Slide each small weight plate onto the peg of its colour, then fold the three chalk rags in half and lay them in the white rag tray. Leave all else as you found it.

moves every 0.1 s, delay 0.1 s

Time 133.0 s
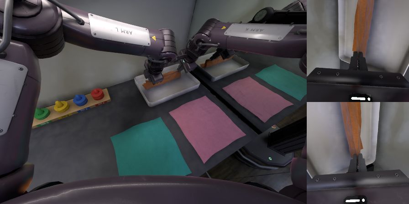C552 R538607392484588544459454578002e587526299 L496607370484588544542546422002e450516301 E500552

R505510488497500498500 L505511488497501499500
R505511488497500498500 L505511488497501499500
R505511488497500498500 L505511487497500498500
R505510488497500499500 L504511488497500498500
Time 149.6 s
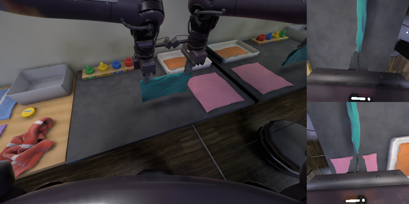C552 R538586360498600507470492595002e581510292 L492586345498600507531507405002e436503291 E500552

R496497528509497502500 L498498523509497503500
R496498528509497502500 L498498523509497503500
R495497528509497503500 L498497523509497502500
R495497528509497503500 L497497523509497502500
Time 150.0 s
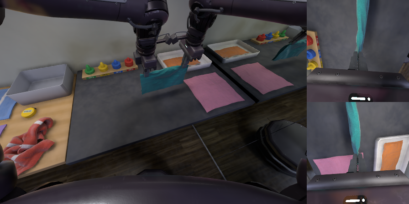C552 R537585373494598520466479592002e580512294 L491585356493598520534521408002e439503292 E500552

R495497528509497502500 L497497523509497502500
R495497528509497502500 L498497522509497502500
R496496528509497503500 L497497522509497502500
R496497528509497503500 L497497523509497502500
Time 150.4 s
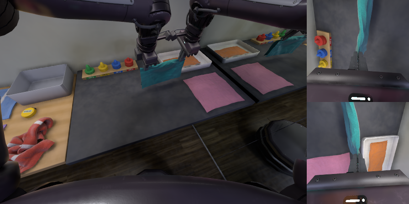C552 R535584386489594532463466586002e578514297 L490584366489594532537534414002e443504293 E500552

R496496528509497502500 L498496523509497502500
R495497527509497502500e491507507 L498496522508497502500
R496496523508498502500 L497497519507498502500
R497497519507498502500 L498498515507498502500
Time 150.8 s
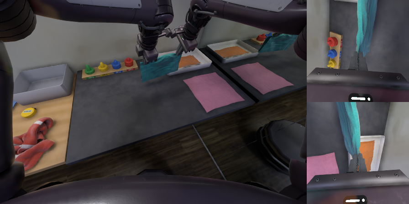C552 R533583399484589543460454580002e576517299 L489583377484589543540545420002e447506294 E500552

R497498514505499501500 L498498511505498501500
R498498509504499501500 L498498507503499501500
R498498503 L498498503
L499499499501500500500
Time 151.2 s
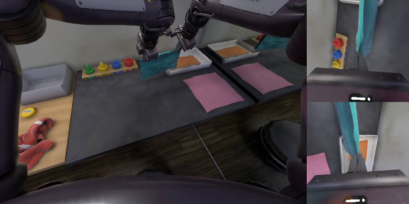C552 R532582405481586548460448576002e575519300 L489582382482586548540551424002e450508295 E500552

hold
hold
hold
hold
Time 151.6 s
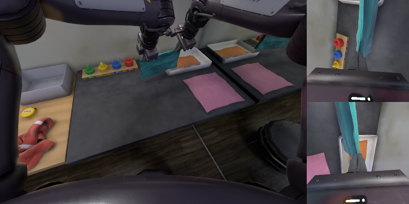C552 R532582405481585549460448576002e575519300 L489582382482586548540551424002e450508295 E500552

hold
hold
hold
hold
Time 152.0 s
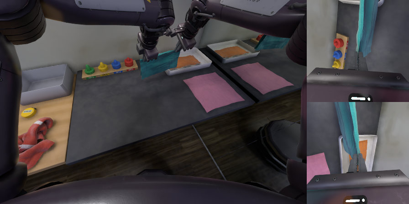C552 R532582405481585548460448576002e575519300 L489582382482586548540551424002e450508295 E500552

B502500499
B507499498
B514498496
R500501501 B521498494
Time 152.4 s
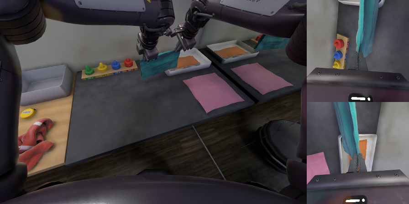C552 R532582405481585549460448575002e575520301 L489582382482586548541551424002e450508295 E500552

B527497492
B532496490
B536496489
B540496488
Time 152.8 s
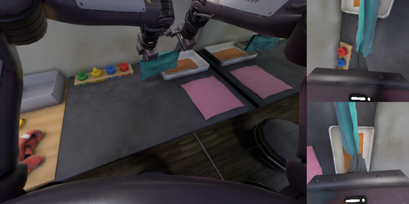C552 R532582405481586548460448576002e574520299 L489582382482586548540551424002e450508293 E500552

B542495487
B544494486
B544495486
B544495487
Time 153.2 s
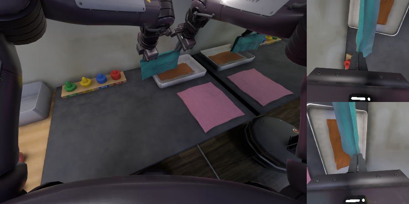C552 R532582405481585548460448576002e574520299 L489582382482586548541551424002e450508293 E500552

B543495487
B541495488
B538496488
B533496490
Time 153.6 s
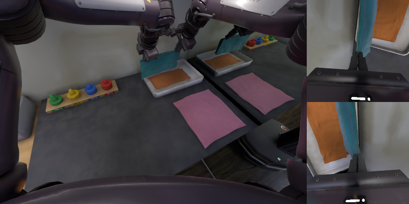C552 R532582405481585548460448576002e574519298 L489582382482586548541551424002e449508292 E500552

B528497491
B523497493
B517498495
B510499497
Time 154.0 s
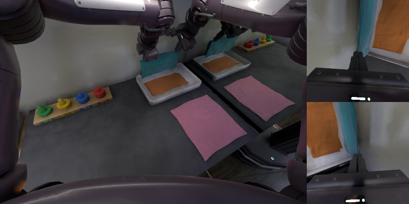C552 R532582405481585548460448576002e575519299 L489582381482586548541551424002e450507293 E500552

hold
hold
hold
hold
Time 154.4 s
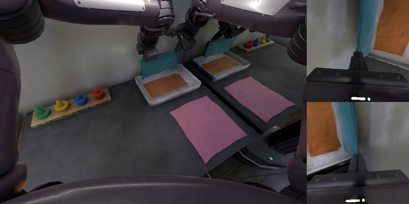C552 R532582405481585549460448575002e575519300 L489582382482586548541551424002e450507295 E500552

hold
R500500500 L499500500
hold
hold
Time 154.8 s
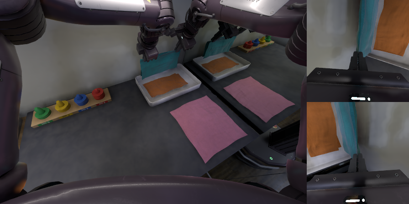C552 R532582405481586548460448576002e574520300 L489582382482586548541551424002e450508295 E500552

hold
hold
hold
hold
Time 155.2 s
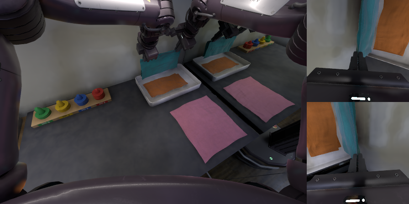C552 R532582405481585548460448576002e575519300 L489582382482586548541551424002e450508295 E500552

hold
R499499498
hold
hold
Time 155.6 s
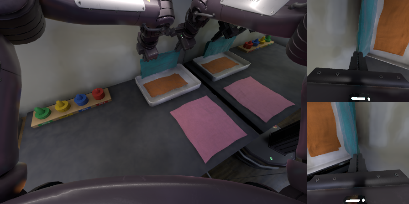C552 R532582405481585548460448576002e575519300 L489582382482586548541551424002e450508295 E500552

hold
hold
hold
hold
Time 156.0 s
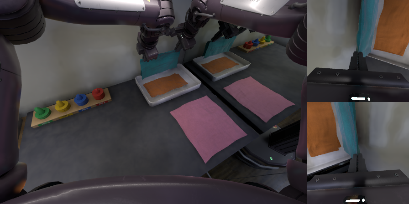C552 R532582405481585548460448576002e575519300 L489582382482586548541551424002e450508295 E500552

hold
hold
hold
hold
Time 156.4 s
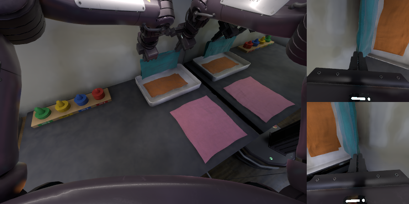C552 R532582405481585548460448576002e575519300 L489582382482586548541551424002e450508295 E500552

hold
hold
hold
R499502500501500500500 L499502500501500500500
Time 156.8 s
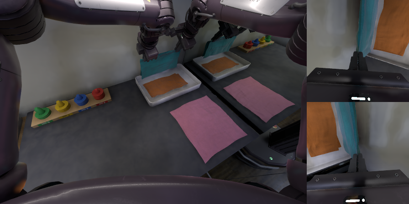C552 R532582405481585548460448576002e575519300 L489582382482586548541551424002e450508295 E500552

R499505502502500501500 L499505503502500501500
R498508505502500501500 L498508505502500501500
R498509507503501501500 L498510506503500501500
R498511506503501501500 L497511506504501502500
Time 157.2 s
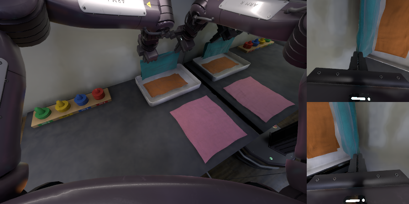C552 R531585407480584550460446574002e575521301 L488585384481584550540553425002e450509296 E500552

R498511503503500501500 L498511505503501502500
R500510499 L500511500502500501500
R503511496 L502511496
R504510492 L503510492
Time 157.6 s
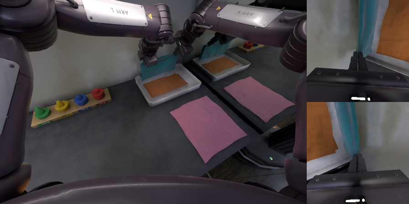C552 R531590408480582553461444573002e577524302 L488590385479582553538557427002e451511298 E500552

R504510489 L504510489499500499500
R505510488499500500500 L505510488
R505510488498500499500 L505510488499500499500
R505510488498500499500 L505511488498500499500
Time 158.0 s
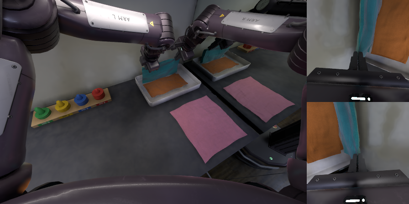C552 R534595404480583552461444573002e581526301 L491595381480583553539556427002e451513299 E500552

R505510487498500499500 L504511488497500499500
R505511488497500498500 L504511488497500499500
R505511488497500498500 L504511488497500498500e502503502
R504511488497500498500 L504511488497500498500
